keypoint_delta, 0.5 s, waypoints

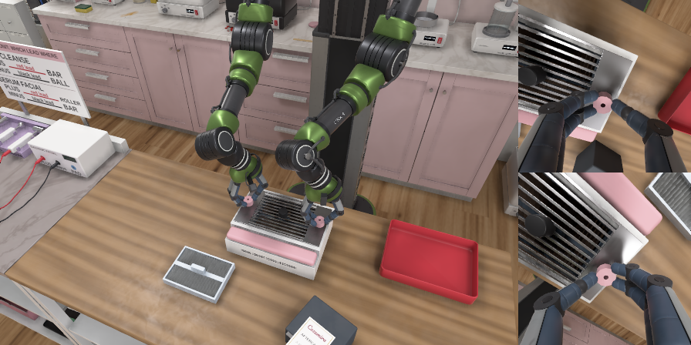R -66 772 710, 0 100 0, -93 0 -36, 17, tips 0 -18 143, 12 17 145, -12 16 145. L 130 773 627, 0 100 0, 99 0 -12, 17, tips 0 17 145, 12 -17 146, -12 -17 146. Base. Camera 887, -3 69 73, 100 5 0

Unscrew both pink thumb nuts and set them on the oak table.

R500489499485501495513501505t500525488i500482492m500482492 L500489500484501501513501497t500472485i500520492m500520492 B500500500
